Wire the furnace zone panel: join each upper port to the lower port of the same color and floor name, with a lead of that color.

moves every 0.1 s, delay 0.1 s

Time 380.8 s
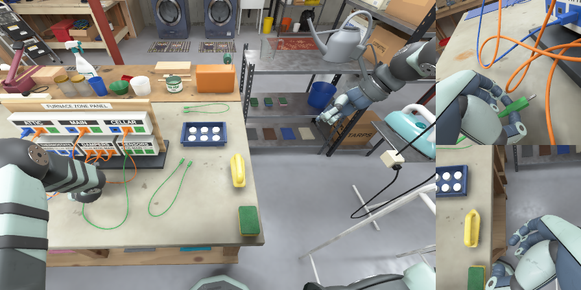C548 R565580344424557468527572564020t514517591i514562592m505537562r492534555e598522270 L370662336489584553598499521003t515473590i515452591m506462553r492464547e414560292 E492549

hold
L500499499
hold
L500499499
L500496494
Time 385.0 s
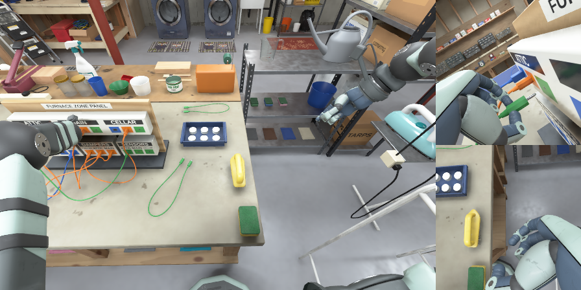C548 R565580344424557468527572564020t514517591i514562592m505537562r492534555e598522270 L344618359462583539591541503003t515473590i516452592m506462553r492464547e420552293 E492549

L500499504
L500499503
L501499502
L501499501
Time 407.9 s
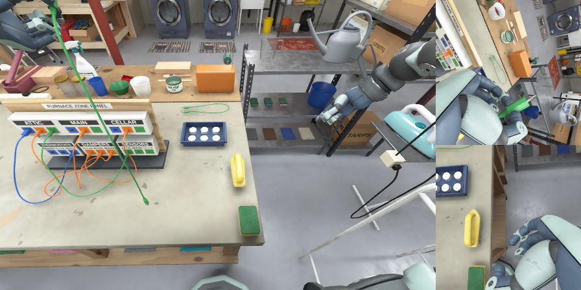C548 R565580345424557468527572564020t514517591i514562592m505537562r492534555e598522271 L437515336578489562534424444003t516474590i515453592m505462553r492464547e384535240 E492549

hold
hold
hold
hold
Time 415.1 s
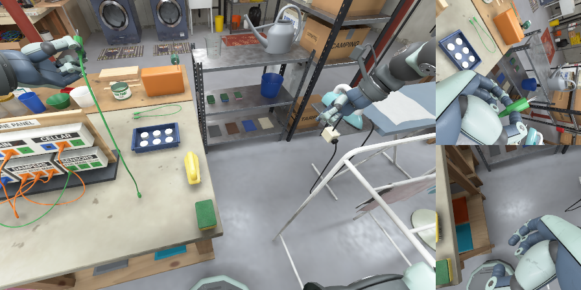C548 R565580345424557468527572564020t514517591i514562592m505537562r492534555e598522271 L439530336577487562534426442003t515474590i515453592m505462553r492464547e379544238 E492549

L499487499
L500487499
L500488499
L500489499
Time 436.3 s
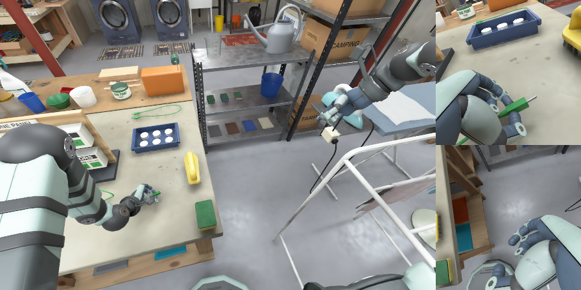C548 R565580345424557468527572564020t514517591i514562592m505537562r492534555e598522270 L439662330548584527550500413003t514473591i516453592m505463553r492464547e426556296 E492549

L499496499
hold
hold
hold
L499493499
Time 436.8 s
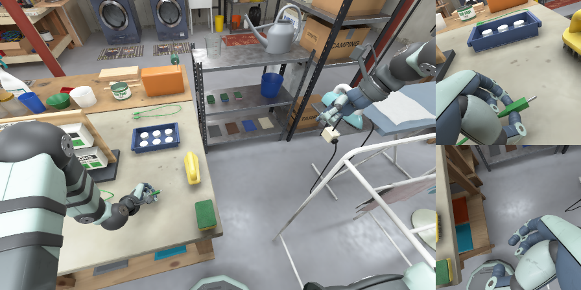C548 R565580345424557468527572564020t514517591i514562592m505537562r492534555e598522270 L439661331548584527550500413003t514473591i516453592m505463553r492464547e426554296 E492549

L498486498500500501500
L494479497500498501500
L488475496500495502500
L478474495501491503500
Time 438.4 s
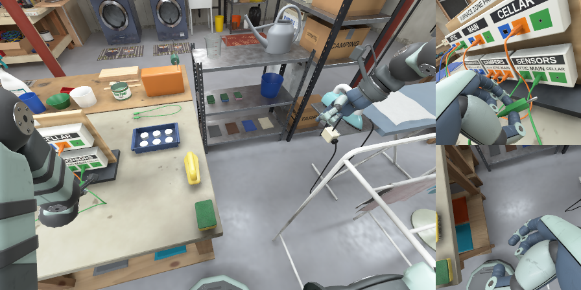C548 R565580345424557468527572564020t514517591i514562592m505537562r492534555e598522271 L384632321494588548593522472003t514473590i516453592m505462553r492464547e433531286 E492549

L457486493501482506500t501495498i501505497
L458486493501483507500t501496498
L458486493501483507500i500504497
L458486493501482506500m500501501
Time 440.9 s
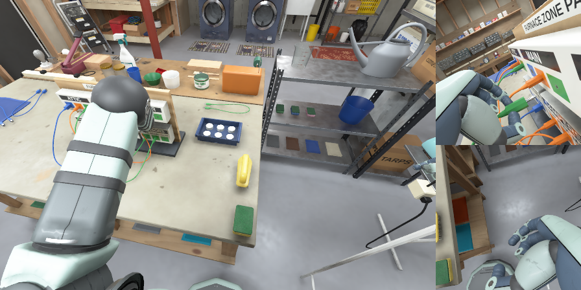C548 R608580304418557504552572546020t514517591i514562592m505537562r492534555e605523223 L398619391471580552590541487003t514473590i515453591m505463553r492464547e459546318 E517548

hold
hold
hold
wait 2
L500499500499499500500
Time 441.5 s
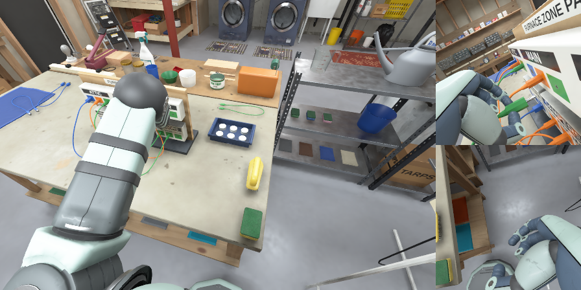C548 R612580298418557509555572543020t514517591i514562592m505537562r492534555e604523218 L407619397474580553589541482003t514473590i515453591m505463553r492464547e464546320 E521548

L501499502
L502500503498498500500
L502500504498498500500
L502500504
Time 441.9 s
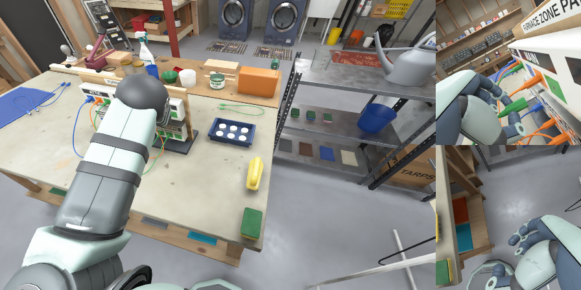C548 R612580298418557509555572543020t514517591i514562592m505537562r492534555e605523218 L408619398473581551590541483003t514473590i515453591m505463553r492464547e464547321 E521548

L501499504499499500500
L500499504
L500499503
L501499504
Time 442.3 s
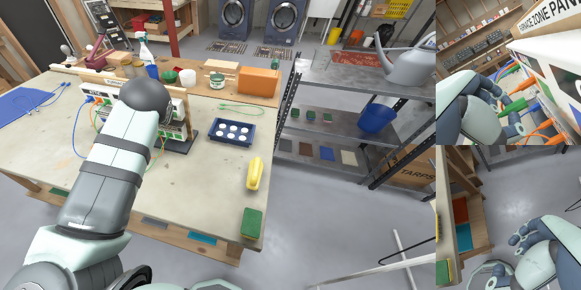C548 R612580298418557509555572543020t514517591i514562592m505537562r492534555e604523217 L409619400472582549590541484003t514473590i515453591m505463553r492464547e465548321 E521548

L501500504
L501500503
L501499502
hold
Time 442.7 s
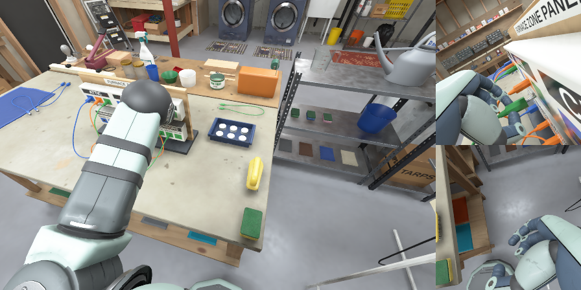C548 R612580298418557509555572543020t514517591i514562592m505537562r492534555e604523217 L409619402472582550590541484003t514473590i515453591m505463553r492464547e465550322 E521548

L500499501
L499499501
L498500502
L498501502t500496499i501505498
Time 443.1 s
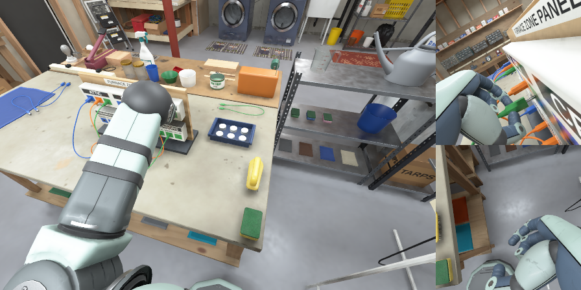C548 R612580298418557509555572543020t514517591i514562592m505537562r492534555e604523217 L410619403472582550590541484003t514473590i515453591m505463553r492464547e465550322 E521548

L500500501
L501499502
L501499503
L499500499t501495498i501506496
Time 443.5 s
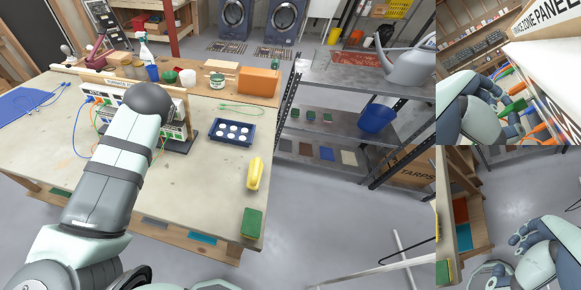C548 R612580298418557509555572543020t514517591i514562592m505537562r492534555e605523218 L410619404472582549590541484003t513473590i516453592m505463553r492464547e465552323 E521548

Lt501494498i501507496
L500500499m500499499
L500499499
hold
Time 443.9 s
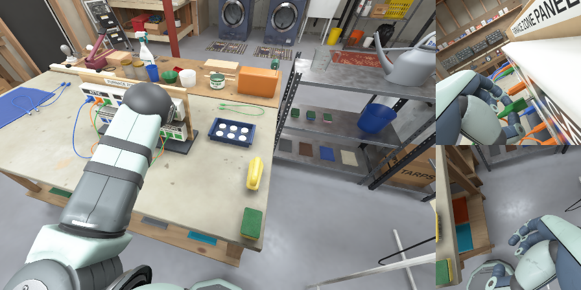C548 R612580298418557509555572543020t514517591i514562592m505537562r492534555e605523218 L410619404472582550590541484003t513473590i515453591m505463553r492464547e465551322 E521548

hold
Li501506497
L500500502t501492497i501508496
L501499504500501500500t502491496i502509495
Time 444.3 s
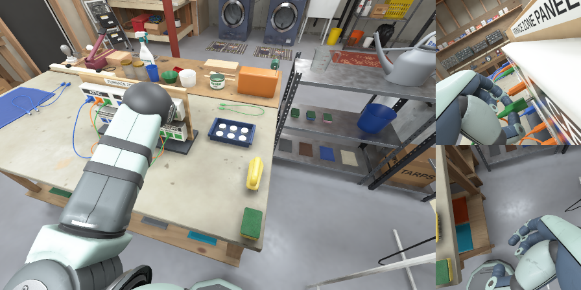C548 R612580298418557509555572543020t514517591i514562592m505537562r492534555e605523218 L410619404472582550590541484003t513473590i515453591m505462552r492464547e465551322 E521548

L502499505500500500500t502490495i502510494
L502500505501499500500t503488495i503512493
L503501505501498499500t503486494i502514492
L504501505501498499500t504485493i502515490
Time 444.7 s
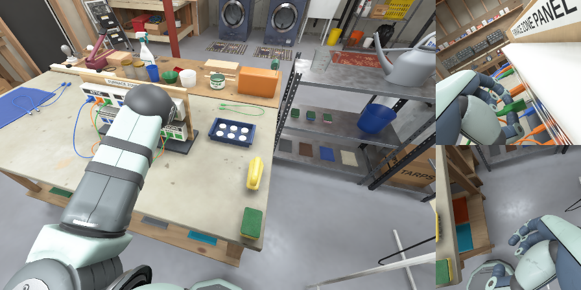C547 R612580299418557509555572543020t514517591i514562592m505537562r492534555e605523219 L410619406471582550590541485002t513472589i517453591m505462552r492464547e465553324 E521548

L504501504501498500500t504483491i504517488
L504501504501498500500t504482490
L503500505501498499500
L503500505501499499500
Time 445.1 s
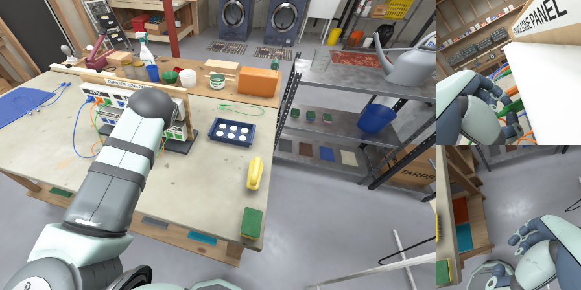C547 R612580299418557509555572543020t514517591i514562592m505537562r492534555e605523218 L411619406470581550591540489001t512472589i516453591m505462552r492464547e465555324 E521548

L504500505t506483491
L505501505
L506501506
L505501506
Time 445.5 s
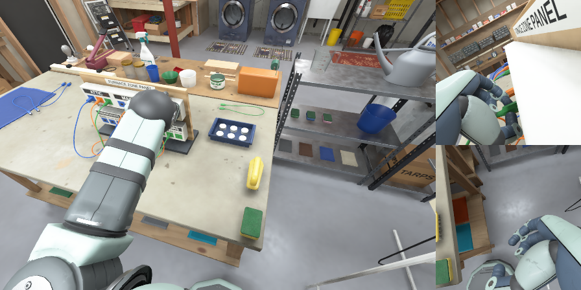C547 R612580299418557509555572543020t514517591i514562592m505537562r492534555e605523219 L411619407469581550591540491001t511471589i516453591m505462552r492464547e466556325 E521548

L504502507500501500500
L503502507
L503501507
hold
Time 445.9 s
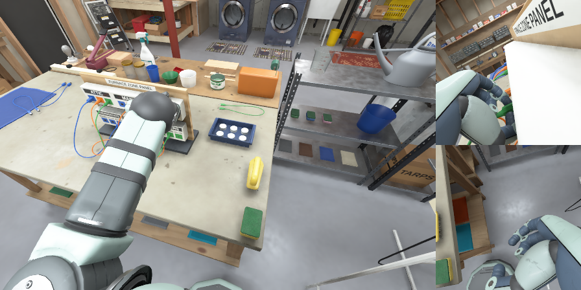C547 R612580299418557509555572543020t514517591i514562592m505537562r492534555e605523220 L411619408469581550591540491001t512471589i516453591m505462552r492464547e466557325 E521548

hold
Lt506482491i504518487
L505501506500500500500t507481490i505519486
L506501507501499500500
L507501507500498500500
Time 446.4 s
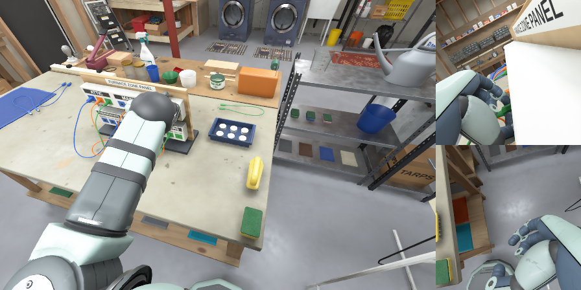C547 R612580299418557509555572543020t514517591i514562592m505537562r492534555e605523220 L411619408469581549591540492001t511471589i516453591m505462552r492464547e466558325 E521548

L508499507498498500500t506481489
L507498507497500500500
L505498508497503501500
L504498508498505501500
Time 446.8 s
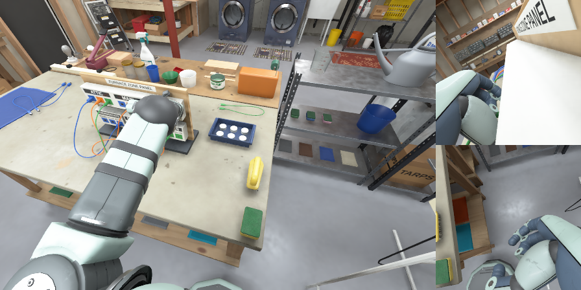C547 R612580299418557509555572543020t514517591i514562592m505537562r492534555e605523220 L412619408467582547591540494001t511471589i516453591m505462552r492464547e467559326 E521548

L502499508499506500500
L502501507502506499500
L502503507505505498500
L502504507505502498500
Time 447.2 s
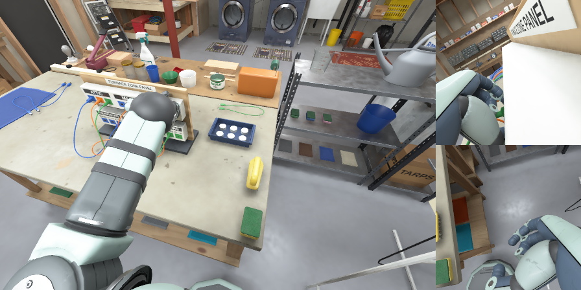C547 R612580299418557509555572543020t514517591i514562592m505537562r492534555e605523220 L411619408470582548591541488001t510471589i516453591m505462552r492464547e465557325 E521548

L504505506504500499500
L505504506503498499500
L507504506500496499500
L507502507498498500500
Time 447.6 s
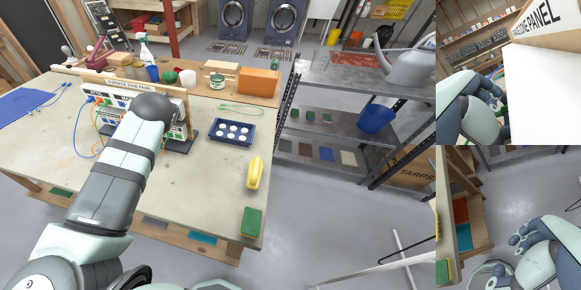C547 R612580299418557509555572543020t514517591i514562592m505537562r492534555e605523220 L411619409470579553591540492001t510470588i516453591m505462552r492464547e465558326 E521548

L506501507497500501500
hold
L505501507499502500500
hold
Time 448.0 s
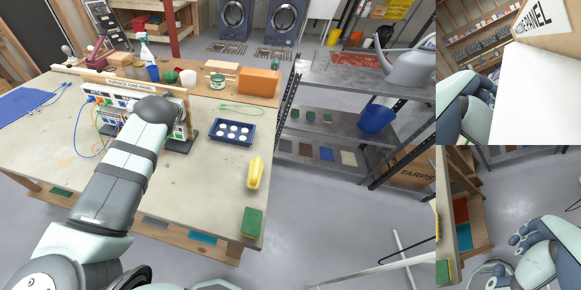C547 R612580299418557509555572543020t514517591i514562592m505537562r492534555e605523220 L412619409468580550591540494000t510470588i515452591m505462552r492464547e466560326 E521548

hold
R506501500500501498500 L505502505
R513502499499501496500 L504502503
R524503497498502494500 L504501501
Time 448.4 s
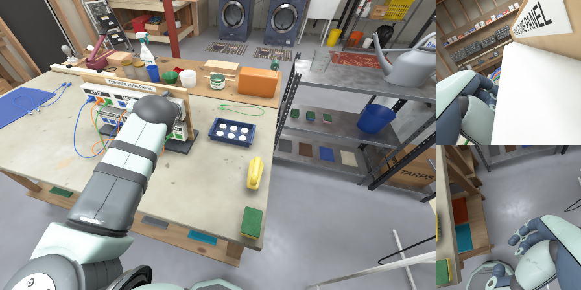C547 R613580299419558509556571543020t514517591i514562592m505537562r492534555e605523220 L412619409468580550591540493000t510470588i515452591m505462552r492464547e466559326 E521548

R533505495498503492500 L504502501t505486493i503515491
R541506492498503489500 L504502501t501495498i501506498
R547506490498504487500 L504501500t499500500i500501500
R549506490497504486500 L503500499t500501500i500501500
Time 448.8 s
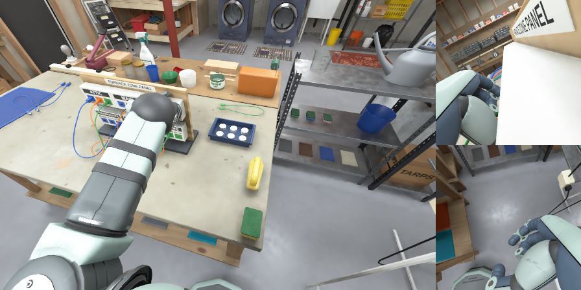C547 R627583296427568511566565539020t514517591i514562592m505537562r492534555e603521223 L411619408469580551591540493001t510470588i515452591m505462552r492464547e466558325 E521548

R548507489497504486500 L502499496t500502500i500501499
R547507486497505486500 L501496490499500500500
R546506482498505486500 L500492482t500503500i500500498
R545506478498504486500 L498488472t501507501i500495498m500501503r500501502
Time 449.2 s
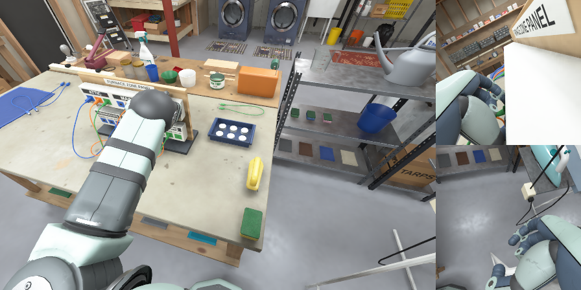C548 R649586291444582512580551531020t514517591i514562592m505537562r492534555e603522227 L412618406469581550591540492004t510472589i515449593m505462552r492464547e466555323 E521548

R544506475498504486500 L496486465t503505501i500494499m500500505r500501504
R543506475497505486500 L493487460t503503501i499495500m500500505r500502505
R542506476497505486500 L491489457t503501501m500500505r500501505
R541507477497504486500 L492489459499501498500i500500501m500501504r500500504
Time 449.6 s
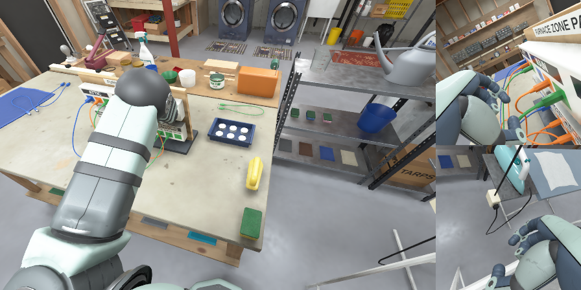C548 R670589282463592512591534524020t514517591i514562592m505537562r492534555e605525229 L410613392469581550591540492012t512477589i515444591m505462557r492466551e466541318 E521548

R541507476497504486500 L496487463497503496500t501503501i500498501m500501504r500500503
R541507474498505487500 L501483470495506494500t500505500i499495500
R540507472498505487500 L506479478494508492500t500505500
R538506471497504486500 L511475485493509491500
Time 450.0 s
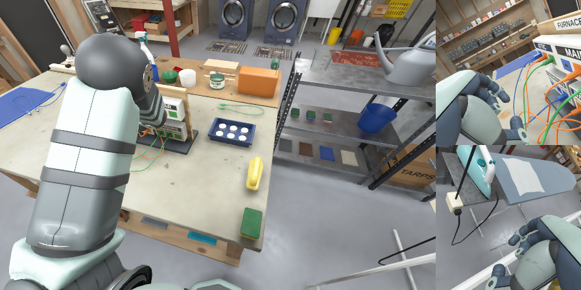C548 R690593272483598510597516517020t514517591i514562592m505537562r492534555e610531229 L410607376476584549593535486015t514480590i514441592m505463562r492466555e463526308 E521548

R537506469497504486500 L514474490492510489500i500499500
R535507467498504487500 L514475492491511488500
R533506465498504487500 L514475492491512488500
R533506463497504487500 L515477492491512489500
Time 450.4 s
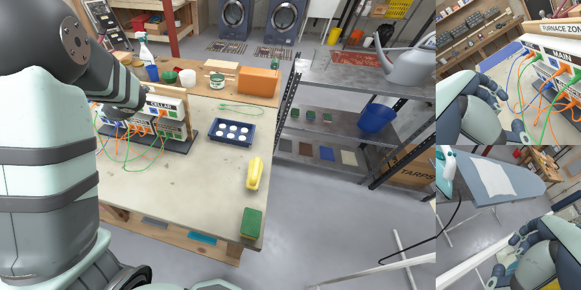C548 R708597259503600507599496511020t514517591i514562592m505537562r492534555e615538228 L417596371497591541593518468019t514483590i514438591m505463562r492466555e454511293 E521548

R533506464497504487500 L515481493491511489500
R529506468498504488500 L516484494492511489500
R524505473499503490500 L516487494492512488500
R517502481499502493500 L515489493491512488500e486497488
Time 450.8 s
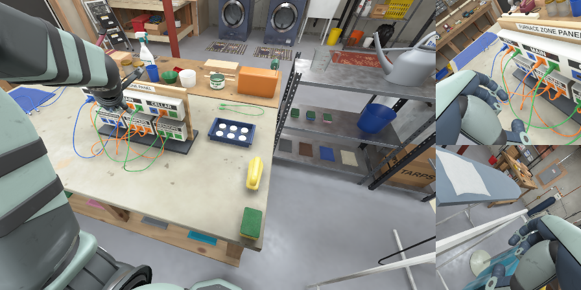C547 R724600244521598503598478505020t514517591i514562592m505537562r492534555e620548225 L425587368519594528587497451019t514483590i514438591m505463562r492466555e445505282 E521548

R510500487499502495500 L515489493491511488500e495498492
R503500494 L515490494492511489500e502498496
L516490494492512489500e502499499
L516491493492512488500e498501501
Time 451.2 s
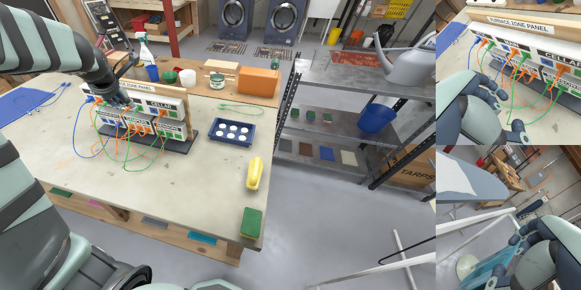C547 R730601238529596501596471503020t514517591i514562592m505537562r492534555e622554224 L434582365538592510574476438019t514483590i514438591m505463562r492466555e442504277 E521548

L516492493492511488500e493502503
L515495493491511488500e487504506
L516498493491512488500
L516502493492512489500
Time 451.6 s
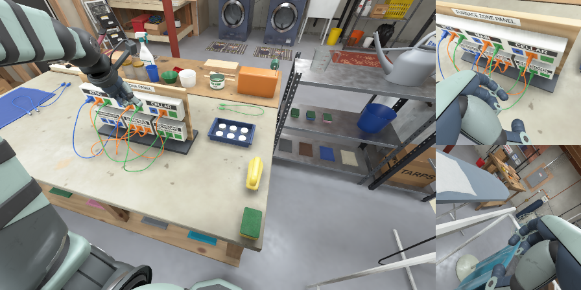C547 R730601238529596501596471503020t514517591i514562592m505537562r492534555e622554224 L442579361554584491556456430019t514483590i514438591m505463562r492466555e439505278 E521548

L517504494492511489500
L517505493491511488500
L517505493492511488500
L515505494493510490500
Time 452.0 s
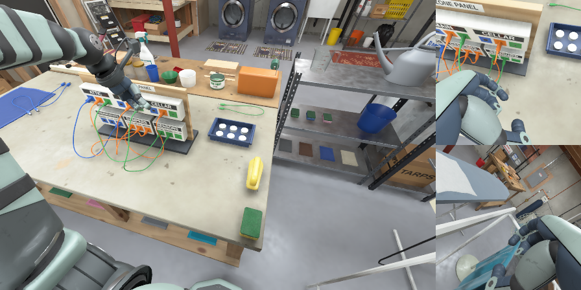C548 R730601238529596501596471503020t514517591i514562592m505537562r492534555e622554224 L450579358564571470535439429019t514483590i514438591m505463562r492466555e431508282 E521548

L512504494494509492500
L508503496496507494500
L505502497497504496500
hold
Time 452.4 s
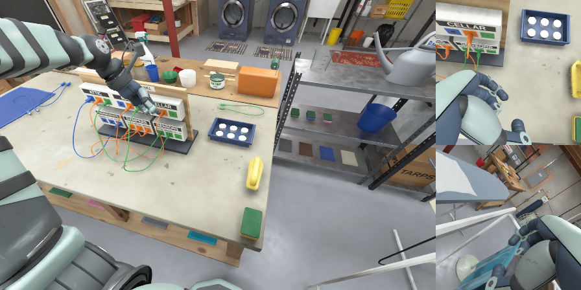C548 R730601238529596501596471503020t514517591i514562592m505537562r492534555e622554224 L457581355567560455517430431019t514483590i514438591m505463562r492466555e425513287 E521548

hold
L499500499500500499500
hold
L498500499
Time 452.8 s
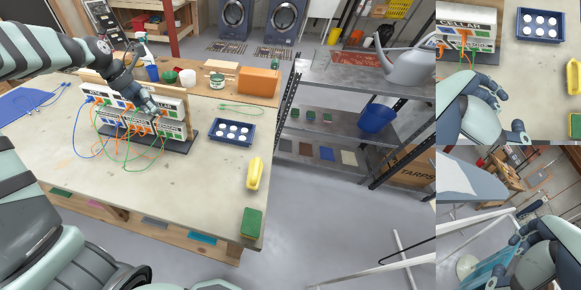C548 R730601238529596501596471503020t514517591i514562592m505537562r492534555e622554224 L457581355567557454514428432019t514483590i514438591m505463562r492466555e424514288 E521548

hold
hold
R498498500
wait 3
R498498499 B500500502
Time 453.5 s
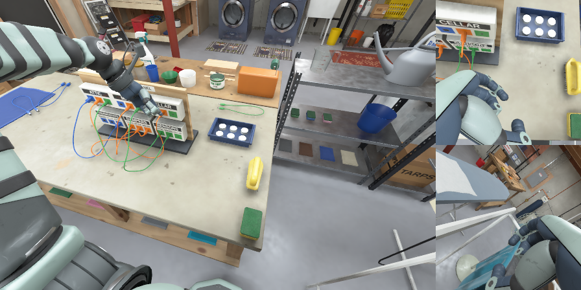C548 R730601238529596501596471503020t514517591i514562592m505537562r492534555e622554224 L457581355568557454514428432019t514483590i514438591m505463562r492466555e424514288 E521548

B501500508
B501501516
B502501524
B503501532
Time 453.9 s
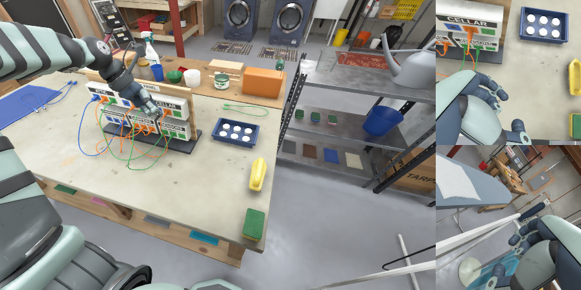C547 R730601238529596501596471503020t514517591i514562592m505537562r492534555e621554223 L457581355567557454514428432019t514483590i514438591m505463562r492466555e424514289 E521548

B503501541
B504502548
B504502554
R497498499 B505502559
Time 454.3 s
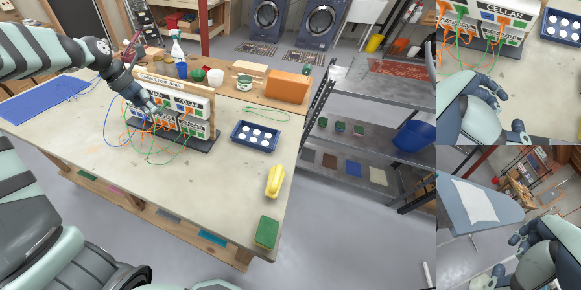C547 R730601238529596501596471503020t514517591i514562592m505537562r492534555e622554221 L457581355568557454514428432019t514483590i514438591m505463562r492466555e425514289 E521548

B505502565
B506503570
B506503574
B506503577
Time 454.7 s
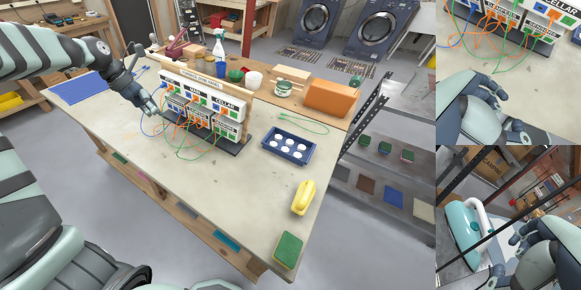C547 R730601238529596501596471503020t514517591i514562592m505537562r492534555e622554220 L457581355568557454514428432019t514483590i514438591m505463562r492466555e426514290 E521548

B506503579
B506503580
B506503581
B506503580
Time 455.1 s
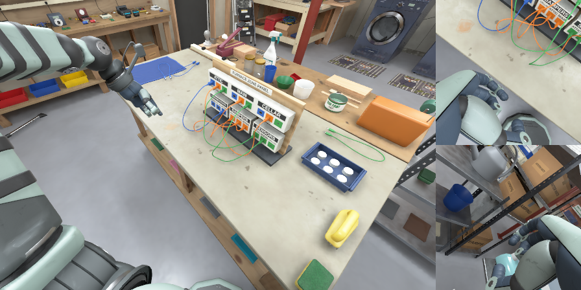C548 R730601238529596501596471503020t514517591i514562592m505537562r492534555e622554219 L457581355568557454514428432019t514483590i514438591m505463562r492466555e426514289 E521548

B506503579
B506503578
B506503574
B506503570
